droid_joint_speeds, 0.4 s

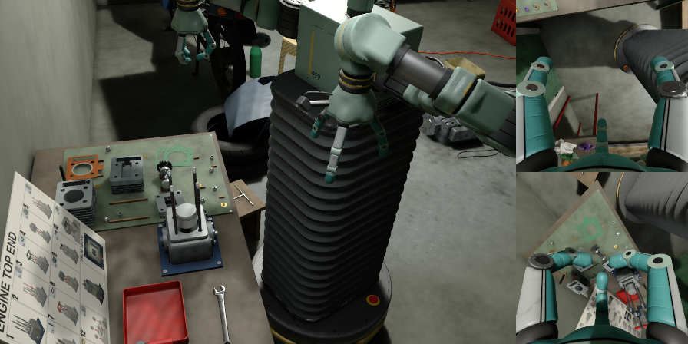R joints 99 62 -67 128 -123 144 104, 344 -293 332, 0 0 -100, 0 100 0, 26, tips 0 -24 133, 17 10 132, -17 10 132. L joints 126 63 -91 122 -109 135 -76, 340 301 385, 0 0 -100, 0 -100 0, 142, tips 0 82 147, 71 -41 147, -71 -41 147. Torso joints 378. Base. Camera 948 827 971, -47 -62 -63, -81 58 3

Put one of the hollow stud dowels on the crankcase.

[0.01, 0.00, 0.00, 0.01, 0.01, 0.01, 0.00, 0.88, 0.000, 0.009, -0.006, -0.013, -0.007, -0.009, 0.013, -0.007, -0.009, 0.01, 0.00, 0.00, 0.01, 0.00, 0.01, 0.00, 0.00, 0.000, 0.000, 0.000, 0.000, 0.000, 0.000, 0.000, 0.000, 0.000, 0.000, 0.000, 0.000, 0.000]
